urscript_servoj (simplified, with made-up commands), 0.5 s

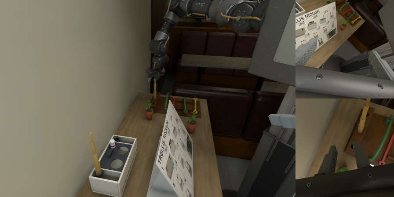R joints -1 100 -59 105 -42 -35 23, 162 -754 245, -11 -55 -83, -98 20 0, 34. L joints 71 38 -54 126 -65 27 -91, 359 52 517, -36 -76 -54, -93 26 25, 110. Torso joints 919. Camera 768 121 695, -48 -73 -49, -84 54 0
right: servoj([-0.0199, 1.7500, -1.0300, 1.8380, -0.7347, -0.6107, 0.4088])
right: rq_move(176)
left: servoj([1.2306, 0.6588, -0.9478, 2.2008, -1.1322, 0.4719, -1.5811])
left: rq_move(0)
set_torso([0.919])

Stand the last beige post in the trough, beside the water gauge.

right: servoj([-0.0788, 1.7620, -1.2023, 1.6505, -0.5354, -0.4277, 0.4598])
left: servoj([1.2303, 0.6597, -0.9479, 2.1998, -1.1324, 0.4730, -1.5829])
